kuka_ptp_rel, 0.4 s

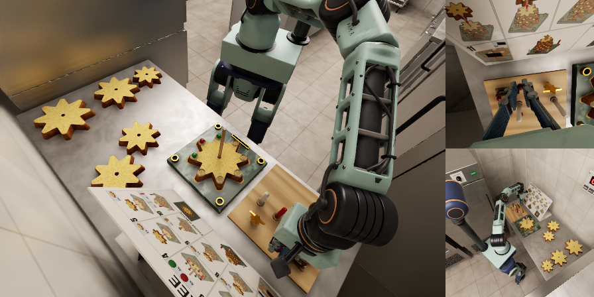R joints -42 69 -39 52 39 69 23, 632 297 83, 1 0 -100, -22 -98 -1, 15. Torso joints 432. Base. Camera 781 153 608, -55 -14 -82, -40 91 11

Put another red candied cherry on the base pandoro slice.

PTP_REL {A1 1.51, A2 -8.30, A3 0.07, A4 16.74, A5 -0.91, A6 -6.58, A7 -21.93}
GRIP(14.8)
